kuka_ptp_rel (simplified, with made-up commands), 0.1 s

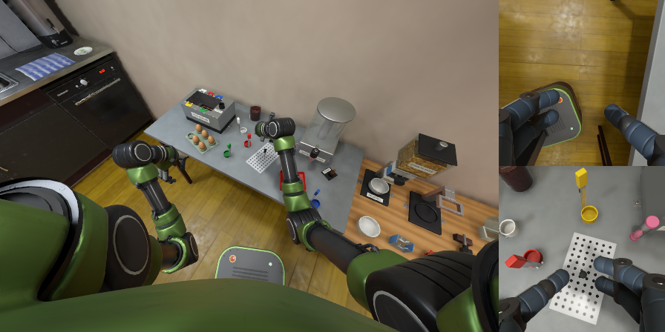R joints -20 22 100 18 -77 117, 666 -9 184, 49 -13 -87, -26 -97 0, 25, tips 0 -22 146, 12 20 146, -12 20 146. L joints 30 1 139 32 -109 143, 407 354 200, 2 5 -100, 91 -42 0, 46, tips 0 32 145, 12 -31 146, -12 -31 146. Torso joints 616. Base. Camera 102 10 808, 52 7 -85, 12 -99 0

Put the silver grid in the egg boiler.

R: PTP_REL {A1 0.41, A2 -0.10, A3 -0.21, A4 1.37, A5 -0.26, A6 -1.66}
R: GRIP(25.6)
L: GRIP(46.9)
